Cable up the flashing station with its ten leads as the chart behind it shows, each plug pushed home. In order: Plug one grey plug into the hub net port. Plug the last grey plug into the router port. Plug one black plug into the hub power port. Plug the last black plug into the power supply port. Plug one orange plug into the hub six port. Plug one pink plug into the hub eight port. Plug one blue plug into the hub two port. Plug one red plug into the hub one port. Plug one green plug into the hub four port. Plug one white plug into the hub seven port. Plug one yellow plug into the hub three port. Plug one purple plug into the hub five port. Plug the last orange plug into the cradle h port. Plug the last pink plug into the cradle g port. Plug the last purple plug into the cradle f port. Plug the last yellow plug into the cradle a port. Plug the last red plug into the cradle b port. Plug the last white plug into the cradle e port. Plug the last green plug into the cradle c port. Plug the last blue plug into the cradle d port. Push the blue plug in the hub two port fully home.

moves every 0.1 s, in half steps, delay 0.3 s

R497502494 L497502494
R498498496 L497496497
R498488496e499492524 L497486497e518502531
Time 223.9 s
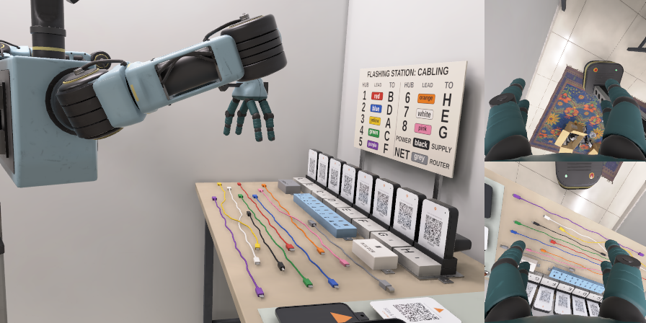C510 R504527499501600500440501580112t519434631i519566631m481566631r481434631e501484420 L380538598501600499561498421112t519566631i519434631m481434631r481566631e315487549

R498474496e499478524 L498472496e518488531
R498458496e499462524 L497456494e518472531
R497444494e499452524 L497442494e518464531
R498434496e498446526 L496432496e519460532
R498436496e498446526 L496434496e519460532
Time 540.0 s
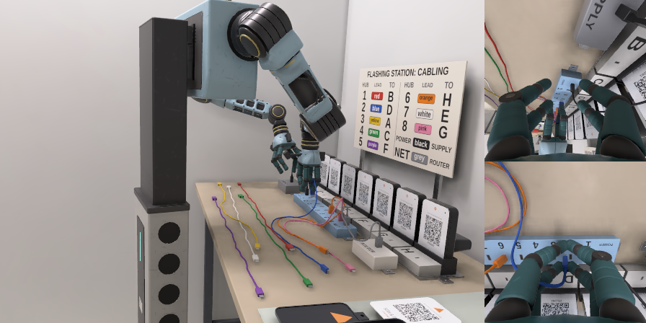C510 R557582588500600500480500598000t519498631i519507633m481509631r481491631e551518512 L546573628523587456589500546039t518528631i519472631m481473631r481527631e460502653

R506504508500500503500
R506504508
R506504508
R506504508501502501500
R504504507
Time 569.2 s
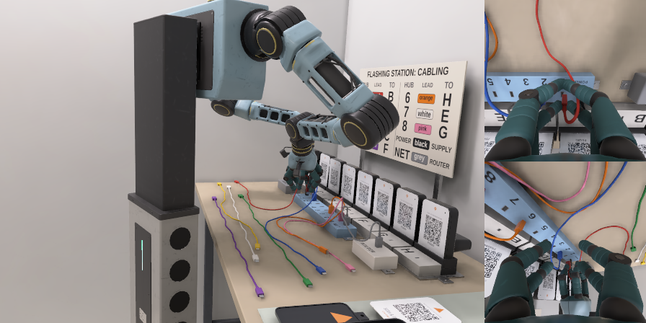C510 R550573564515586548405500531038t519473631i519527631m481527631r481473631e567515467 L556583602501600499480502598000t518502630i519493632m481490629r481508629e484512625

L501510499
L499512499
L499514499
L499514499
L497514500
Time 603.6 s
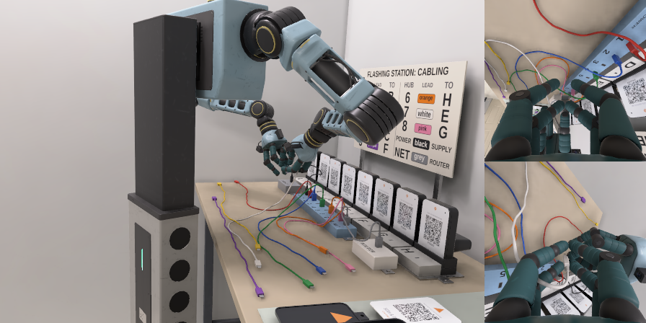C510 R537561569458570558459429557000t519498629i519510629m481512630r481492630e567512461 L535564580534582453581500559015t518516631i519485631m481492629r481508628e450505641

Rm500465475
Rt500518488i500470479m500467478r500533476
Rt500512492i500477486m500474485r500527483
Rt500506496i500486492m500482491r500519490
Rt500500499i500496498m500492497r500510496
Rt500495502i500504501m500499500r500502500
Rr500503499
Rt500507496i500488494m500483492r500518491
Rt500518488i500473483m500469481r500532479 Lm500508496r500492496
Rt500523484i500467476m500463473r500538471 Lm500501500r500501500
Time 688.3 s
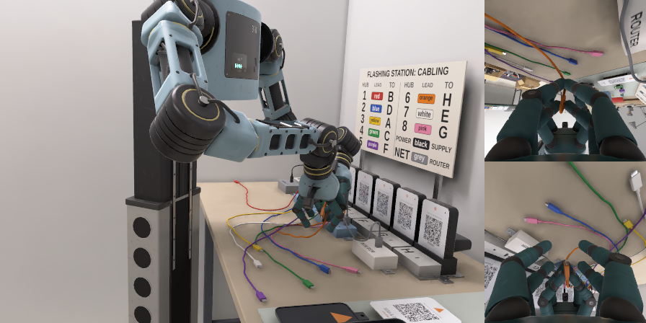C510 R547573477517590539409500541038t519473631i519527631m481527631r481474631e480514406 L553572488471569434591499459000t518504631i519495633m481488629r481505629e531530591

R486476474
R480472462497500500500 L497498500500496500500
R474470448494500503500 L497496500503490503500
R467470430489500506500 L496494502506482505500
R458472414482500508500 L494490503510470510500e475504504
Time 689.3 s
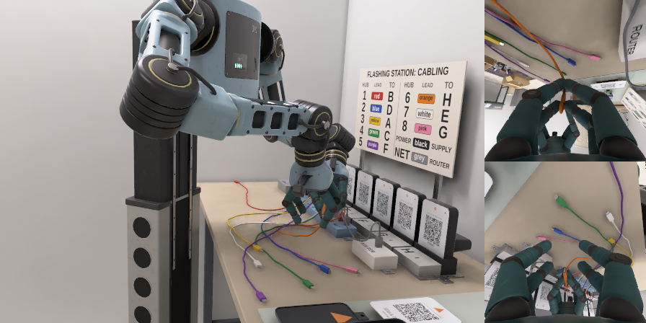C510 R539565458514594530409501541038t519473631i519527631m481528631r481473631e471504397 L553571488478571433597506475000t518504631i519495633m481488629r481505629e528530592

R485492469 L492486503515454514500
L492484503513454515500
L492484503513456515500
R499500501499500501500 L492484503513456515500e458512474
R499500501 L492484503513456515500e458512469
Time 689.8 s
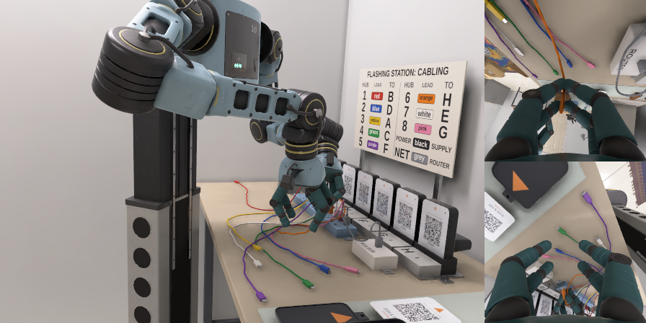C510 R532562444509598519409501541038t519473631i519527631m481528631r481473631e463495393 L551568489492576436598516507000t518504631i519495633m481488629r481505629e520532592

L492484503515456514500e456512465
L492486503515456514500
L492484503515454514500
L492486503515454516500
L492484503515454516500
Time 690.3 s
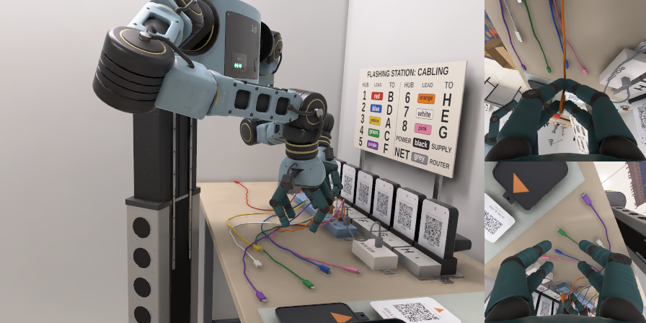C510 R532562443509598519409500541038t519473631i519527631m481528631r481473631e463495393 L550565489502582442589524538000t518504631i519495633m481488629r481505629e512534587

L492486503515456514500
L492484503515456514500
L492484503515456514500
L493486502512460514500
L496488502510468510500
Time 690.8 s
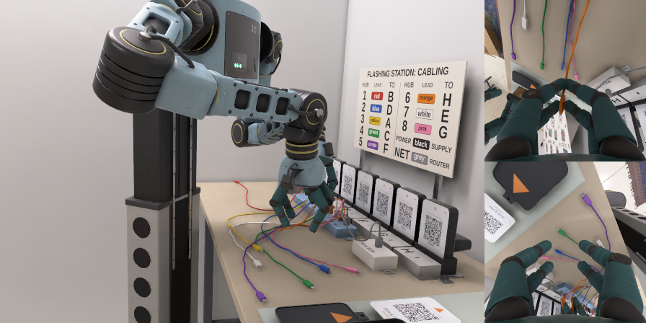C510 R532562443509598519409500541038t519473631i519527631m481528631r481473631e463495393 L549563490510588453570528566000t518504631i519495633m481488629r481505629e505536579

L496492502507478507500e485502469
hold
hold
hold
hold
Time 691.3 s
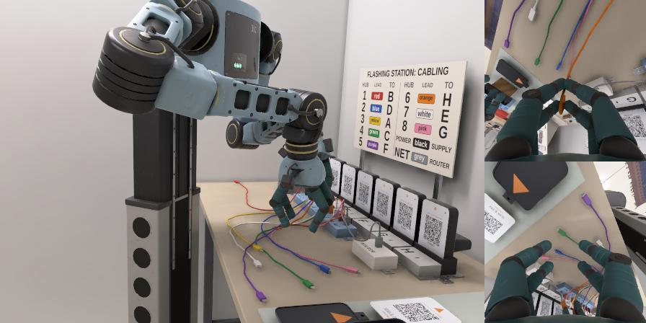C510 R532562443509598519409500541038t519473631i519527631m481528631r481473631e463495393 L548560490513592462550526582000t518504631i519495633m481488629r481505629e501537571

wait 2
B497502494
B488509480
B477519463
B469527449
L493496513 B466530444
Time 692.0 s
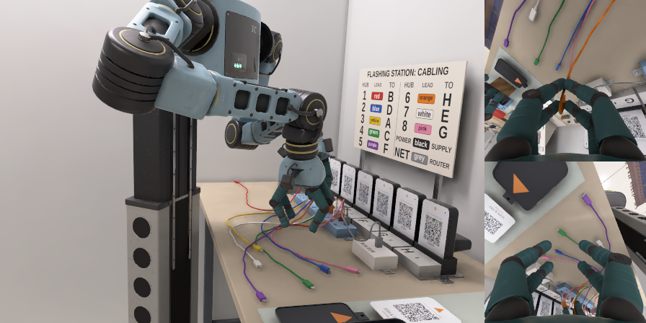C510 R531562443509598519409500541038t519473631i519527631m481528631r481473631e463495393 L548560490513592463550526583000t518504631i519495633m481488629r481505629e500537570

B468527449
B477519463
B490508483
hold
hold
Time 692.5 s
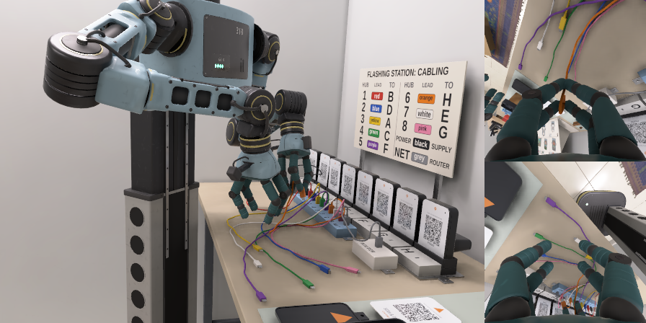C510 R510562454512598517417501555038t519473631i519527631m481528631r481473631e435495414 L534560497507592461563526573000t518504631i519495633m481488629r481505629e501536583

hold
hold
hold
hold
hold
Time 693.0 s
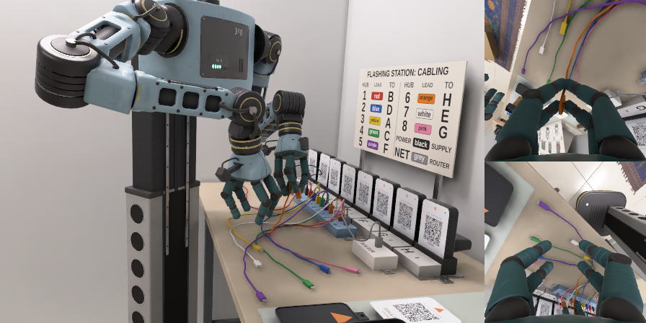C510 R508563453512598517419500558038t519473631i519527631m481528631r481473631e430495418 L533561496505592462565526572000t518504631i519495633m481488629r481505629e502537584

hold
hold
hold
hold
hold
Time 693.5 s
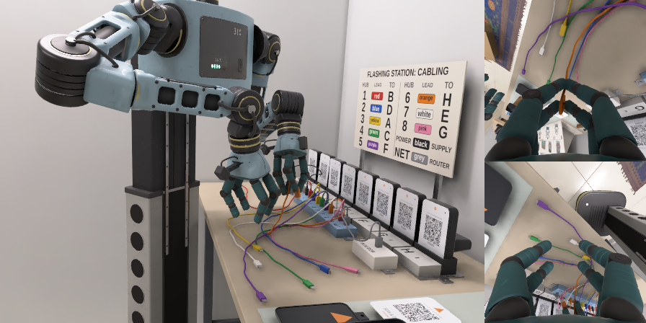C510 R507562454512598517418500558038t519473631i519527631m481528631r481473631e430495418 L533560497506592461565526572000t518504631i519495633m481488629r481505629e502537584

hold
hold
R497500506 L499498501501494501500
R496498510 L497498503504488504500
R493498513 L496498502509478505500
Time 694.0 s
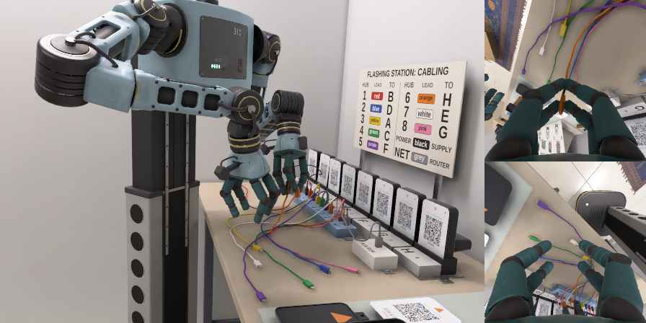C510 R507562454512598517418500558038t519473631i519527631m481528631r481473631e430495418 L532560497506592461565526572000t518504631i519495633m481488629r481505629e502537584

R492498514 L494498500512470508500
R495500511 L494496497513464509500
L494496497515462511500
L494496497516460509500
L494496500516460509500e491498456
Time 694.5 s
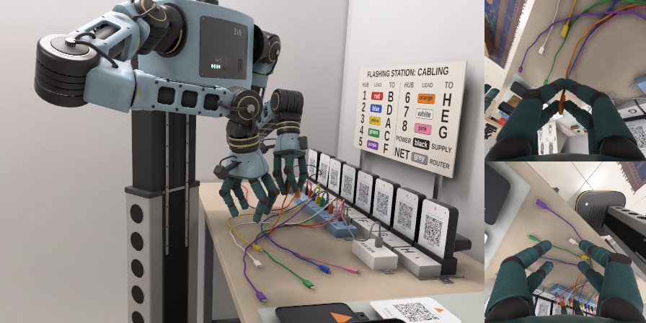C510 R506562455512598517418500558038t519473631i519527631m481528631r481473631e430495418 L532560497507594465557525578000t518504631i519495633m481488629r481505629e500537581

L494496500516460509500e506500462
L494494500515462511500e517502467
L497496500512468508500e522502474
L497496500509474505500
L499498501504484504500e512500487
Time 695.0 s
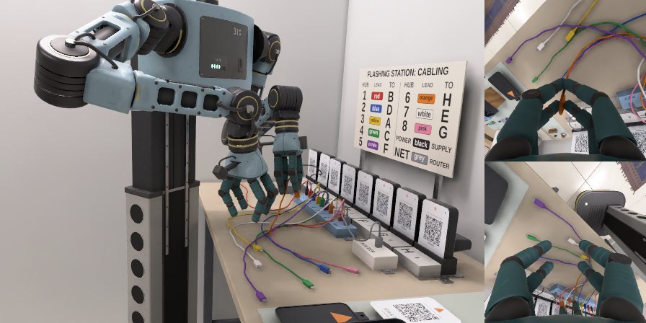C510 R506562456512598517418500558038t519473631i519527631m481528631r481473631e430496418 L531560496508597478532519593000t518504631i519495633m481488629r481505629e497536573

L497498503503492503500
hold
hold
hold
hold
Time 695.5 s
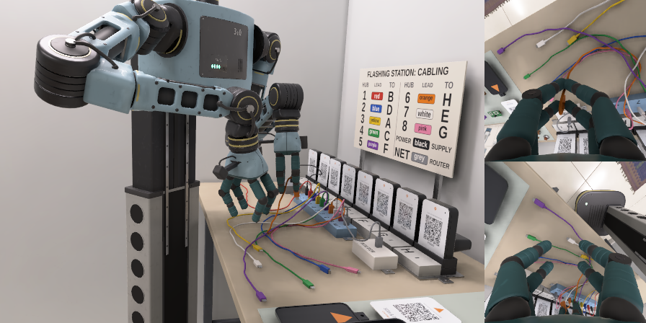C510 R506562456512598517418500558038t519473631i519527631m481528631r481473631e430496418 L530559496507599485515514598000t518504631i519495633m481488629r481505629e500536569

hold
R500498503 L502500504
R502498504
hold
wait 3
Le509502503
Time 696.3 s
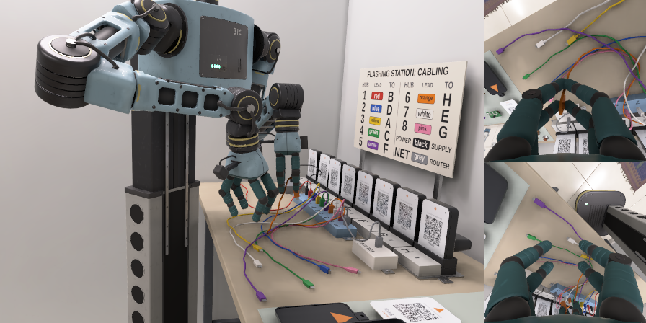C510 R506562456512598517418500558038t519473631i519527631m481528631r481473631e430496418 L531559496507599485515514598000t518504631i519495633m481488629r481505629e500536569

Le521504506
hold
hold
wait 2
B501499500
B508493500
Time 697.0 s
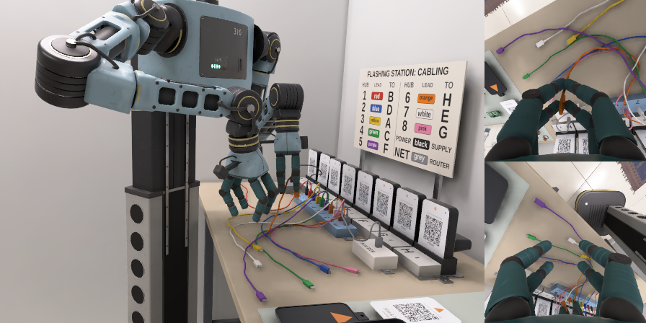C510 R506562456512598517418500558038t519473631i519527631m481528631r481473631e430496418 L531559496507599485515514598000t518504631i519495633m481488629r481505629e503537570

B520484500
B532474500
B538470500
B537470500
B529477500
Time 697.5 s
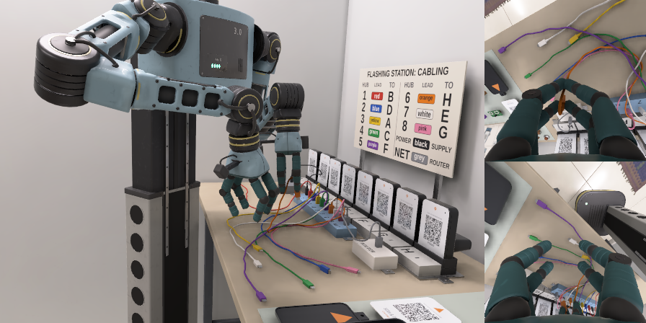C510 R507562454512598516418501558038t519473631i519527631m481528631r481473631e431496414 L531559493507599484515514598000t518504631i519495633m481488629r481505629e504537565

B515487500
hold
hold
hold
hold
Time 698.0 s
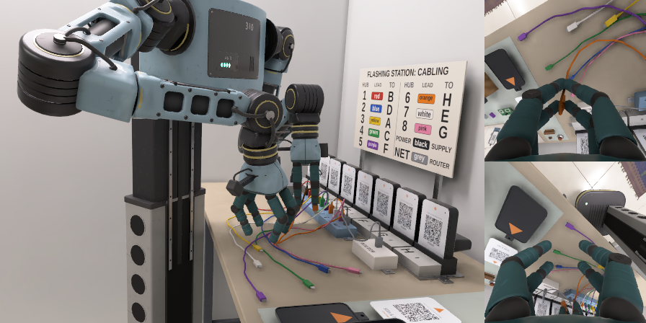C510 R514563430512598518418500558038t519473631i519527631m481528631r481473631e437496394 L538560470506599486515513598000t518504631i519495633m481488629r481505629e510537546

hold
hold
hold
hold
hold
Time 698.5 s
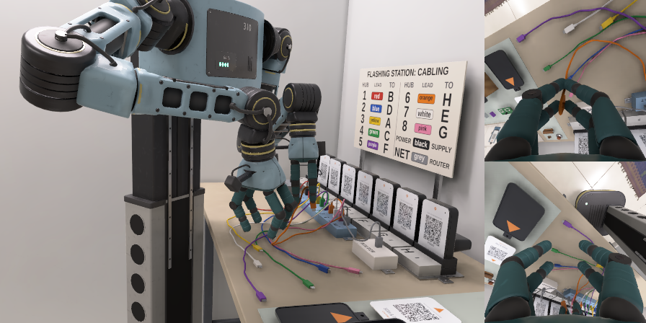C510 R513562433512598517418500558038t519473631i519527631m481528631r481473631e437496395 L537559473507599485515514598000t518504631i519495633m481488629r481505629e510537546

hold
R500500500
hold
hold
hold
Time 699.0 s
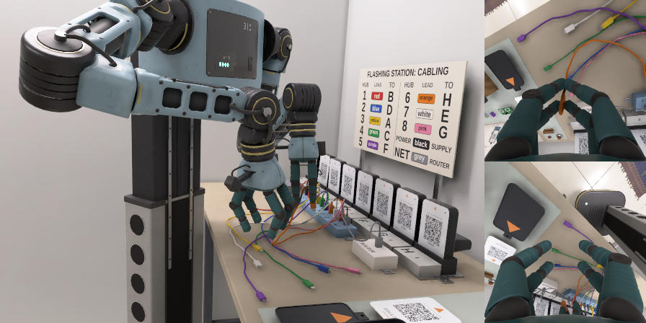C510 R513562433512598517418500558038t519473631i519527631m481528631r481473631e437496395 L537559473507599485515514598000t518504631i519495633m481488629r481505629e510537546

hold
hold
hold
hold
hold
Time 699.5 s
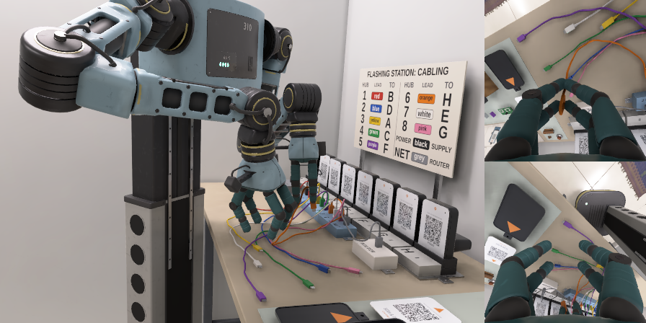C510 R513562433512598517418500558038t519473631i519527631m481528631r481473631e437496395 L537559473507599485515514598000t518504631i519495633m481488629r481505629e510537546

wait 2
R516502512501506499500 L519500504501496501500
R535506524503514494500 L543502504503492503500
R562512542505524491500 L579506506504486504500
R585516558508534488500 L608508508507480504500
R601518570509540484500 L631508510509476505500
R610520576511544483500 L638508511509474505500
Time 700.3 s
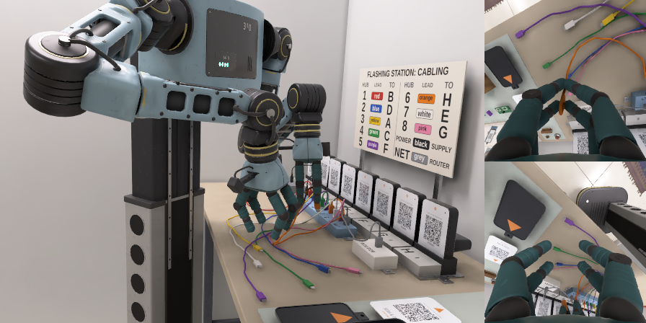C510 R516563435514597517421501561038t519473631i519527631m481528631r481473631e438497395 L541559473506599486512513598000t518504631i519495633m481488629r481505629e511537545

R613520578511544483500 L640508511509472505500
R613520578512546481500 L640508511509472505500
R612520580512546481500 L640510511509472505500
R612520580511546480500 L638516511509474505500
R613520578509546481500 L618536512507478504500
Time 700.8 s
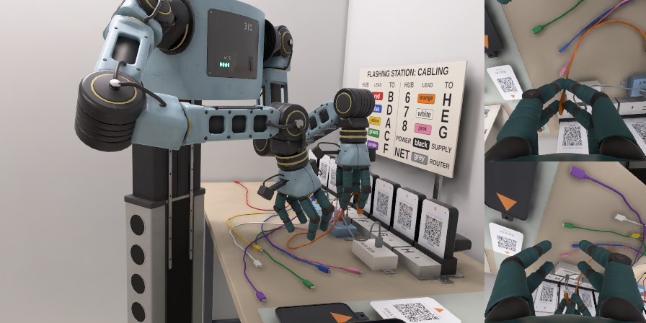C510 R537567448528594518441502581038t519473631i519527631m481528631r481473631e452510401 L566562474503600493495507600000t518504631i519495633m481488629r481505629e522536537

R607520576509544481500 L594558511506484503500
R590516565508538486500 L565578512
R568512550507528487500 L544584511
R539506531 L529574508500498497500
L521556506
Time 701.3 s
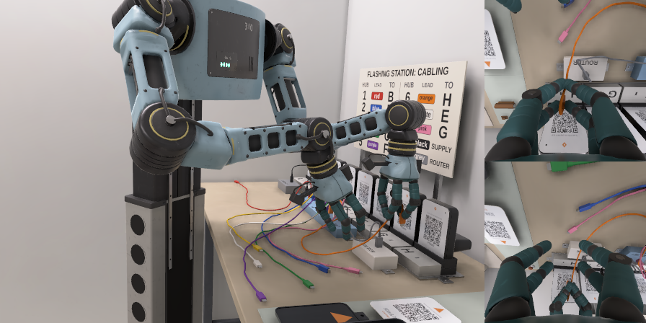C510 R560571462543589513469501595039t519473631i519527631m481528631r481473631e468521415 L591569476499600500480500598000t518504631i519495633m481488629r481505629e538531529

R504500504500504497500 L516534504
L510518501
L504508501
L501504501
hold
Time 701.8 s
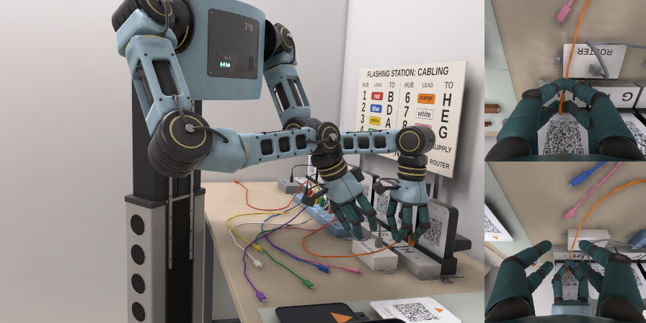C510 R567573467548587511478500598038t519473631i519527631m481528631r481473631e474524423 L597581477499600500478500598000t518504631i519495633m481488629r481505629e542530530

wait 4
L497498500
R497498500
hold
hold
hold
R501500493500494500500
R504500481501486499500
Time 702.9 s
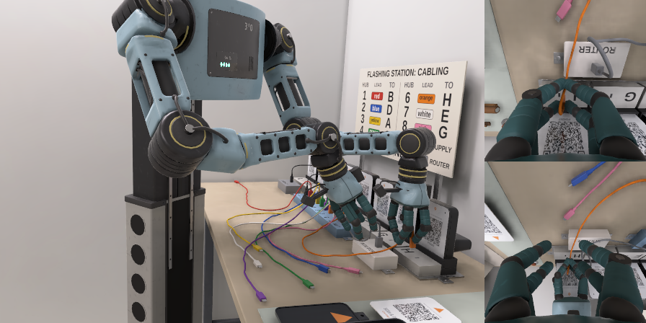C510 R567573467549587510478500598038t519473631i519527631m481528631r481473631e474524423 L597582477500600500478500598000t518504631i519495633m481488629r481505629e542530530

R509498464501474499500
R513498451500464500500
R516496441500458500500
R518496440500454500500
R523496440501454499500
R528496444501454499500
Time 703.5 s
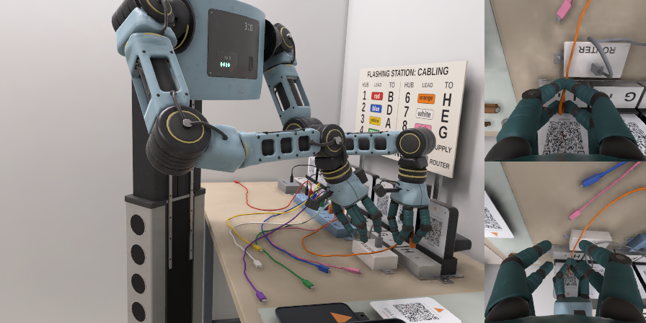C510 R568573463547587516467500595039t519473631i519527631m481528631r481473631e474522419 L597582477500600500478500598000t518504631i519495633m481488629r481505629e542530530

R536498446500454500500
R541498451500454500500
R545498455499454499500
R544498459500456497500
R537498469500464497500
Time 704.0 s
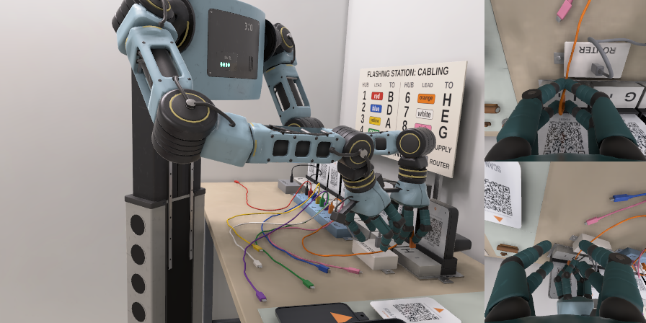C510 R573573451540587531439500579039t519473631i519527631m481528631r481473631e478515413 L597582477500600500478500598000t518504631i519495633m481488629r481505629e542530530

R528498479499474499500
R515498490499484499500
R506498497
hold
hold
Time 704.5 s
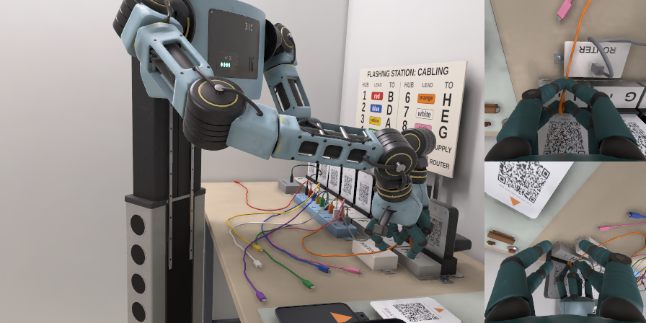C510 R581573443530586541420500560039t519473631i519527631m481528631r481473631e489510417 L597582477500600500478500598000t518504631i519495633m481488629r481505629e542530530

R499500501
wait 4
L500500500499500501500
L501502499
L506502497496502504500
L508502497497502506500
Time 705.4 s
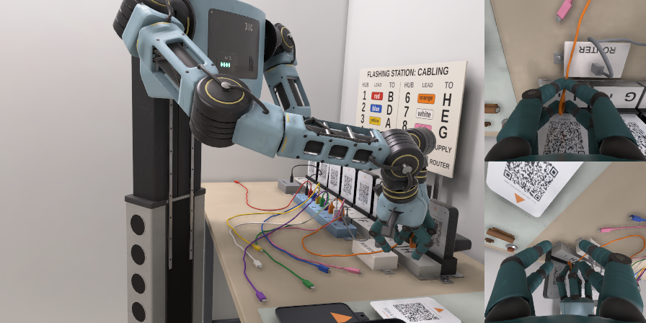C510 R582573443529586541418500557039t519473631i519527631m481528631r481473631e491509418 L597582477500600500478500598000t518504631i519495633m481488629r481505629e542530530

L511504497496502507500
L511504497496500507500
L510504495496500507500
L506506497
L504506498497502503500
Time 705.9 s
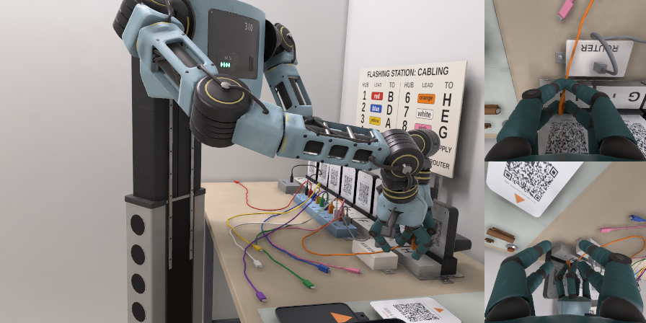C510 R582573443529586541418500557039t519473631i519527631m481528631r481473631e491509418 L598583476497600498479501598000t518504631i519495633m481488629r481505629e544529529

L501510501
L500512503
L499512501
L499512501
L497512500
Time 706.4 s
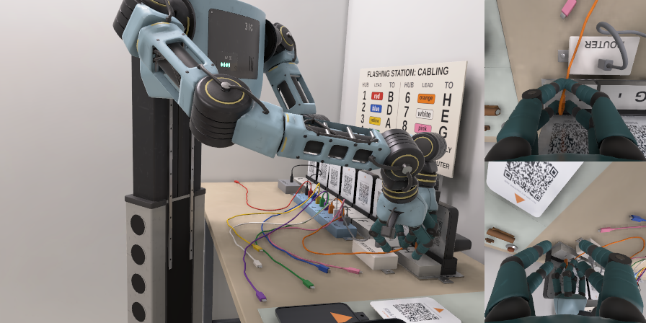C510 R582573443529586541418500557039t519473631i519527631m481528631r481473631e491509418 L600584475493600496480502598000t518504631i519495633m481488629r481505629e546527528

L497514500
R499498501 L499516501
L499520501
L499520501
L499520501
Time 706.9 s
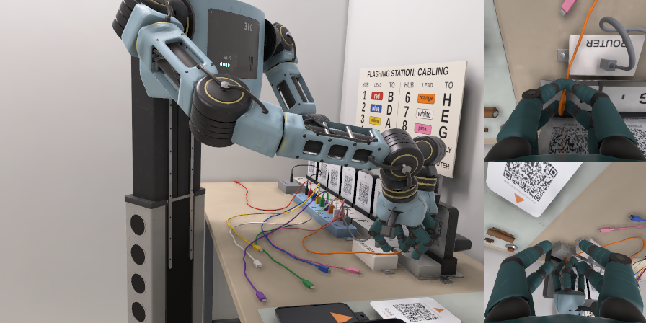C510 R582573443529586541418501557039t519473631i519527631m481528631r481473631e491509418 L600586475493600496480502598000t518504631i519495633m481488629r481505629e546527528

hold
hold
hold
hold
R497482494 L499506501t500477484i500539468m500530481r500469477
